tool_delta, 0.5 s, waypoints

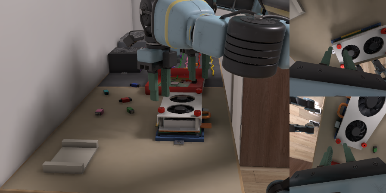R 149 291 1084, 0 100 0, -91 0 -42, 33. L 28 292 919, 0 100 0, 67 0 74, 33. Base. Camera 409, -1 31 95, 100 4 0

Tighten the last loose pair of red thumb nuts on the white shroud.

R453470442500500500546 L468453441500500500546 B500500500
